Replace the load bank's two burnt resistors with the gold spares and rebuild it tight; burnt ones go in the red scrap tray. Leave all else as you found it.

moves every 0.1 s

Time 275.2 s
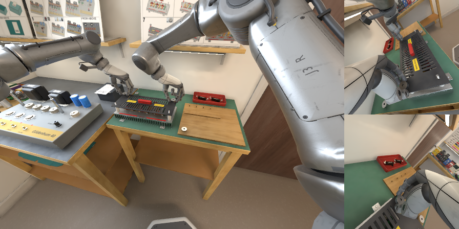C542 R501583372500600500599500517019t516534634i526569635m507570635r489546560e539497319 L434582388500600501400500494020t516467634i526431635m507431635r489453560e386528306 E495541

R501496498501461500500t500499500i500501500m500501500e519481491 L501496497500457501500m500499500e479475474
R501497497500450501500t500499500e528478490 L501496497500448501500t500501500i500499500m500498500e483464471
R502498497500448501500t500497500i500502500m500502500 L502497498500450500500t500503500i500498500m500497500e495460476
R502499499500448500500i500502500m500502500 L503499499501455499500i500498500m500497500
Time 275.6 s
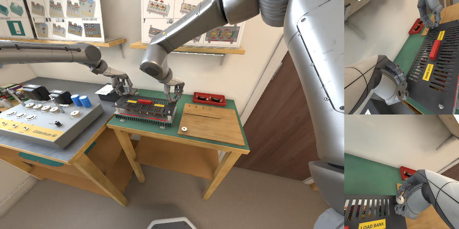C541 R502582372500600500564500577025t515531634i526572636m507572635r489546560e550489316 L434582389499600499429499429025t515469634i526428636m507427635r489453560e380515296 E495541

R502500500500449500500i499501499m500502500 L503499499501460499500t500503500m500498500r500501501
R501500500500449501500t500499500m500501500r500499502 L502499498501463500500m500500499r500502505
R502499499500448501500t500499500r500499506 L502499498501463500500t500502500m500501500r500503507e516478499
R503500499500449501500t500498500m500499500r500499506 L503500498500458501500r500502507e513491505
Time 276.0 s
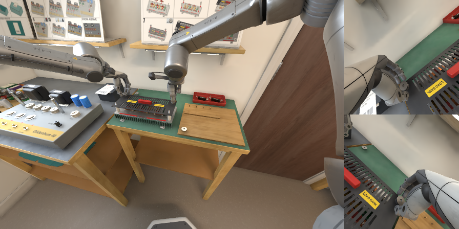C541 R501582372501600500496501600027t515530634i525573635m507574635r489545564e570489315 L435582388500600499476500403028t515471634i526427636m507427635r489456566e384501291 E495541

R502501499500451501500t500501501m500498500r500499509 L502501499500452501500t500498500i500503499r500501506
R502502500500455501500t501504501i500497501m500495500r500499506 L502501500501446501500t501495500i500506500m500504500
R503501501500461502500m500499500e542537509 L502500500501446501500m500505500e538491523
R503500501500476502500t501506500i500496500m500501500 L501499499501464501500t501496500i499505500m500505500r500500501
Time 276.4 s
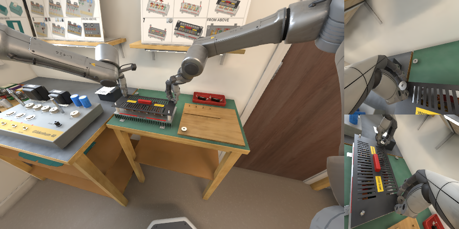C542 R502583372501600500445501584022t515532635i525571636m507571636r489544571e589500317 L435582388501600500539499408021t516468634i526431636m507430636r489456571e393499297 E495541

Rt500501500i500494500 Lt500501500i499502500m500501500
R499499498500498501500t500502499i500498499m500499499 Lt500494498i499503499m500504498r500500499
Rt501508498i499496499m500495499r500500499 Lt501488497i499506498m500507497r500500497
Rt502516495i499494498m500492498r500500497 Lt501483495i499509497m499509496r500500497
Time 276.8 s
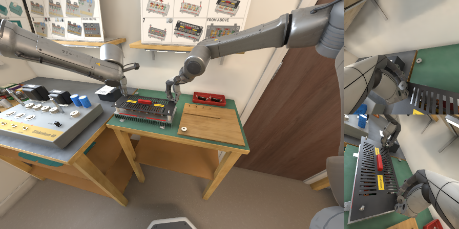C542 R502583372500600500438500578019t516534635i525569636m507570635r489544571e592503318 L435582388500600500550500413019t516466634i526432636m507430635r489456569e397498298 E495541

R500499499500503500500t502519494i499492498m499492498 L500499498500503500500t501484495r500500497
R500500499500515500500t501515496i499493498m499494498r500500497 L499499498500523500500t501484495i498509497m499510496r500500497
R499499499500530500500t501511497i499494498m500496498r500500497 L499499498499544500500t501485495r500500497e470510485
R498499499500541499500t501512496r500500497 L498499498500553500500t501485496r500499497
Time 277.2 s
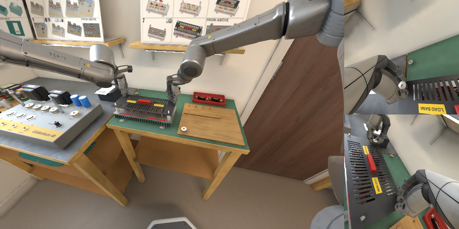C542 R502583372499600499455500589017t516535634i526569635m506570635r489544567e586497316 L435583388499600499522500403017t516465634i526433635m506431635r489456566e390500295 E495541

R499499499500547499500t501512496m500495498r500500497 L498499499500552499500t501486496r500499497
R499499499501550499500t501514495i499493498m500494498r500501497e440480498 L498499499500546499500t500486496r500499497
R499499500501551499500t501516495i498492498m500493498r500501497 L499499500501540499500t500485495r500499497
R500499500501552499500t501517495r500501497 L499499500501537500500t500485495m501508497
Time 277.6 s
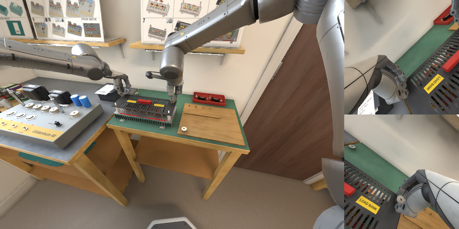C541 R501583373499600500531500595017t516535634i526568635m507569635r489545562e565488315 L435582388499600500452500412017t516466634i526433635m506432635r489455561e383504292 E495541

R500499500500552499500t501517495r500501498e445505504 L500499500500537500500t500485495r500499498
R500499499500552499500t501517495 L500499500499541500500t500485495m500508497r500499499
R500499499499551499500t501517494i499492497r500501499 L500499500499547499500t500485495
R501499499499551499500t501517494 L501498500500553499500t500485495i498510497e515542533
